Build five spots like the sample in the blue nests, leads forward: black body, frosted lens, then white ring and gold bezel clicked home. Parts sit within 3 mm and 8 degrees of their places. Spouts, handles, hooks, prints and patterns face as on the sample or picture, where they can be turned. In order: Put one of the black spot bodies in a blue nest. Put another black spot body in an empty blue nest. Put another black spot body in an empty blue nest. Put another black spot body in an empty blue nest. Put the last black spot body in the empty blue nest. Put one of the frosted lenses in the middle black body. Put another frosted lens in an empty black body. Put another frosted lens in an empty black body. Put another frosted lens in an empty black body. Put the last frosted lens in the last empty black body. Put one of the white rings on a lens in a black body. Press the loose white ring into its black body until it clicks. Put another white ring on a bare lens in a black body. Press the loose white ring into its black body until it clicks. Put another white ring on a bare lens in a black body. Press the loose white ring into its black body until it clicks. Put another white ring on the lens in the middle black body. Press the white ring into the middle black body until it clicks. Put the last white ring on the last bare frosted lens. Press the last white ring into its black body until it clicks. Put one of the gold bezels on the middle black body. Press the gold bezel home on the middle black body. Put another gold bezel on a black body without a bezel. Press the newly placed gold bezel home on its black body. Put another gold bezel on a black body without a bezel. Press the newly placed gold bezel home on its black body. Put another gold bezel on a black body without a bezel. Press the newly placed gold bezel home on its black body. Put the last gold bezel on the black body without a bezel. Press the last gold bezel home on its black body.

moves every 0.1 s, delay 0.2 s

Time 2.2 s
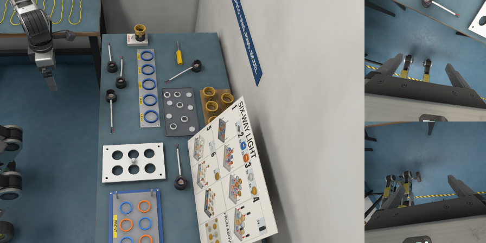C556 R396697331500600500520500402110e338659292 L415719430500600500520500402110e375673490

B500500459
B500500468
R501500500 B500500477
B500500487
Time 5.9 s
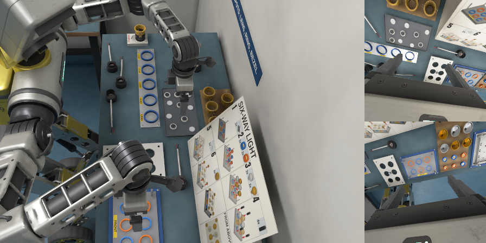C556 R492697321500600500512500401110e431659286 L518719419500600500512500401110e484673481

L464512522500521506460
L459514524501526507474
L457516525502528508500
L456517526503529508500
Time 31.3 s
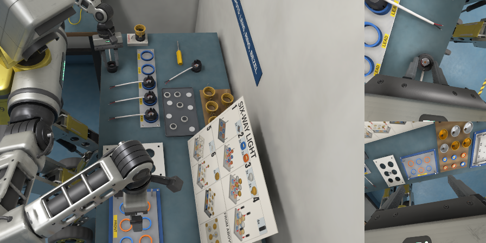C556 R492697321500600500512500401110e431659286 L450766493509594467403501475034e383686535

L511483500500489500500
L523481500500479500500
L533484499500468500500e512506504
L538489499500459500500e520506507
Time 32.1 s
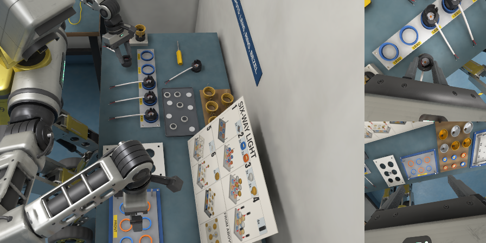C556 R492697321500600500512500401110e431659286 L468757494526594479437501422034e391688538

L532507500500462500500
L524511499500469499500
L514510500499480499500
L505505500499491500500
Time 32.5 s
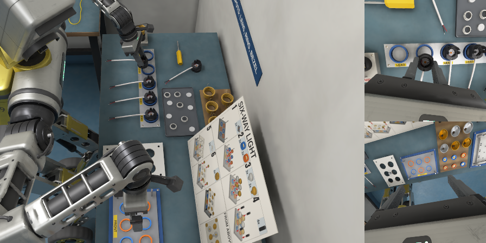C556 R492697321500600500512500401110e431659286 L485759494534594500498501400034e417688540

hold
hold
hold
L499505500
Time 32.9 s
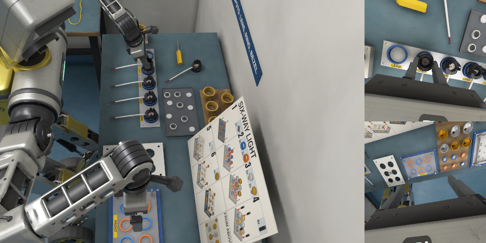C556 R492697321500600500512500401110e431659286 L487761494534594504511500401034e419688540

L499509500
L500510500
L500507500
L499505500
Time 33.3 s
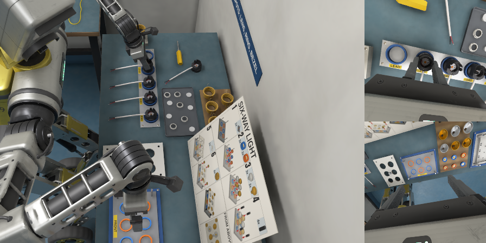C556 R492697321500600500512500401110e431659286 L487763494534594504511500401034e420688540

L499502500500500500510
L500501500
hold
hold
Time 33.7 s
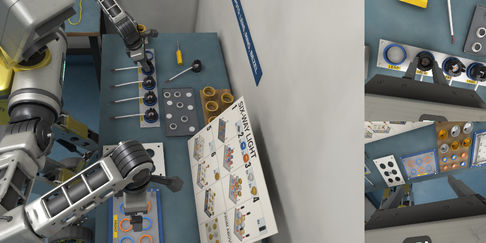C556 R492697321500600500512500401110e431659286 L487765494534594504511500401044e420689540

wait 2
L500495500
L500489500
L500483500
L502478500500499501500
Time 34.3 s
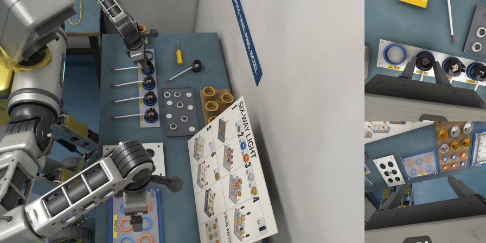C556 R492697321500600500512500401110e431659286 L487764494534594504511500401044e420689540

L513479501500496503500
Re500500500 L527482503499492506500e530490495
L538487503499490508500
L543492504499489507500
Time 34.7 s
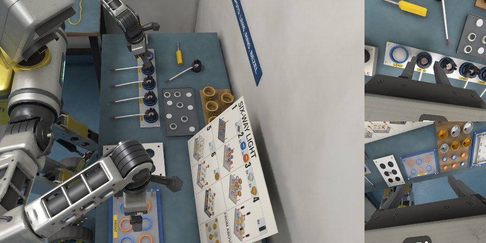C556 R492697321500600500512500401110e431659286 L491755494531595505515500401044e425686539

L544497504498489507500
L544499505498490507500
L545501505498490507500
L544503505498490507500
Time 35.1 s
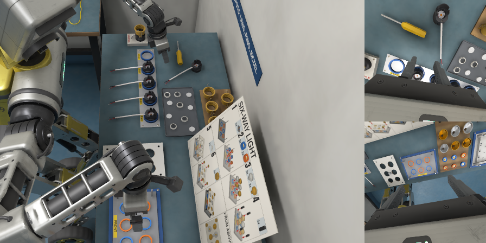C556 R492697321500600500512500401110e431659286 L510752497518598506531500405044e444684533

L544506505497490506500e537500473
L543508506497489506500e538504469
L535510505497489506500
L524514504497490505500
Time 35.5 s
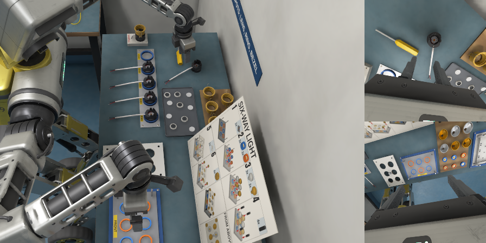C556 R492697321500600500512500401110e431659286 L529754499507600503545500411044e462685521

L512509503498494503500
hold
L500500501
hold
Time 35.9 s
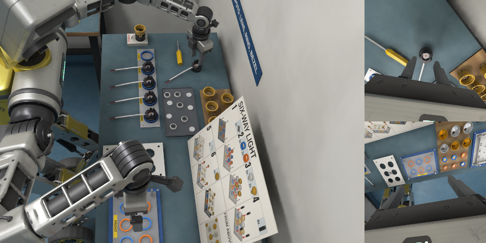C556 R492697321500600500512500401110e431659286 L538758500499600499555500417044e469688514

L500502501
L501510500
L501519500501501500500
L501520500
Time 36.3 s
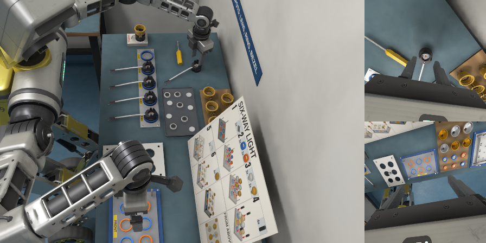C556 R492697321500600500512500401110e431659286 L538759500500600500555500417044e469689514

L500516500
L501509500
L500505500
hold
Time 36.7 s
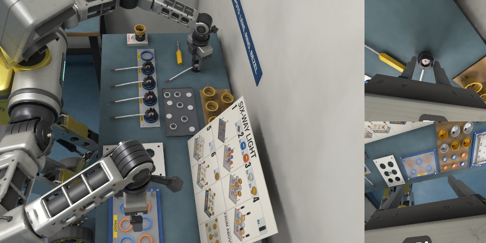C556 R492697321500600500512500401110e431659286 L538766500500600500555501416044e470693512

hold
hold
L500500500500500500482
hold
hold
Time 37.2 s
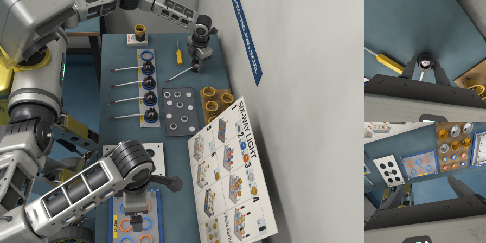C556 R492697321500600500512500401110e431659286 L538767500500600501555501416044e470693512

hold
hold
L500500500500500500490
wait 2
L500494500
L499486501500501500500
L495474502500504500500
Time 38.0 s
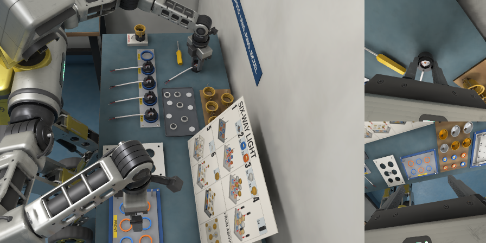C556 R492697321500600500512500401110e431659286 L538766500500600501555501416034e470693513

L489466503499507500500e488479516
L477465506499508500500
L466471509500508500500
L458479512500509500500
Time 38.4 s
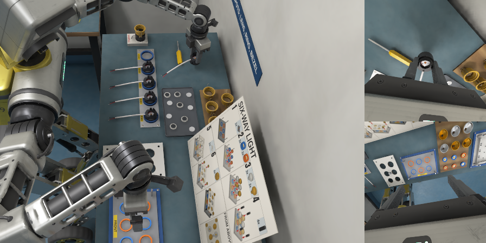C556 R492697321500600500512500401110e431659286 L533753502500600500547500412034e464685520

L455487513500509501500
L453495513500508501500
L453501513500509501500
L453506513500509501500
